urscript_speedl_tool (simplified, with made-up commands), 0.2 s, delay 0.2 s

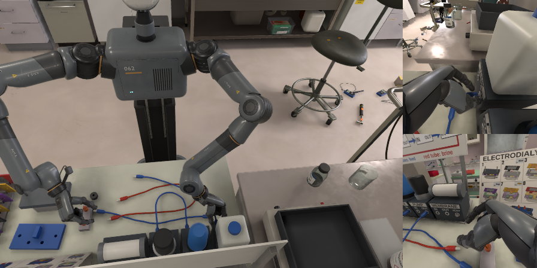R -362 984 377, 68 74 4, 6 0 -100, 19, tips 26 20 124, 26 72 125, 6 40 65, -13 38 59. L 118 1025 374, 5 80 -60, -88 -24 -40, 6, tips 26 -31 124, 25 -67 126, 6 -40 65, -13 -38 59. Base. Camera 1937, 5 78 62, 100 -6 0

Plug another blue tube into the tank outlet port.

right: speedl(in_tool([-0.003, 0.000, -0.004, 0.00, 0.00, 0.00]), a=5)
right: rq_move(204)
right: set_thumb([0.000, 0.000, 0.000])
right: set_index([0.000, 0.000, 0.000])
right: set_middle([0.000, 0.000, 0.000])
right: set_ring([0.000, 0.000, 0.000])
left: speedl(in_tool([-0.001, 0.003, 0.000, 0.00, 0.00, 0.00]), a=5)
left: rq_move(176)
left: set_thumb([-0.030, 0.033, 0.006])
left: set_index([-0.001, 0.015, -0.001])
left: set_middle([0.000, 0.000, 0.000])
left: set_ring([0.000, 0.000, 0.000])
set_base([0.000, 0.000, 0.00])
